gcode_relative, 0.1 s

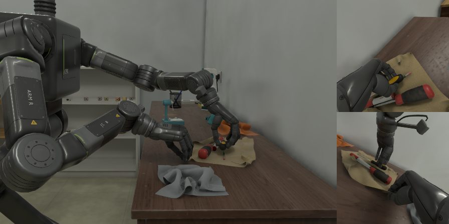R 464 -137 823, 44 13 -89, 89 -17 42, 0, tips 15 37 125, 20 52 126, 4 49 126, -13 47 122, -27 49 109. L 597 -76 840, -9 -5 -99, -96 28 7, 18, tips 15 -31 124, 22 -64 126, 4 -63 125, -13 -60 121, -27 -60 110. Base. Camera 371 -942 1108, 5 98 -18, 100 -4 1

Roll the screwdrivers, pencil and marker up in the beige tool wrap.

T1 G91 G1 X0.0 Y0.0 Z0.0 A0.0 B0.0 C0.0 S0.5
T2 G91 G1 X2.6 Y5.9 Z-0.5 A0.4 B-0.6 C0.0 S3.0
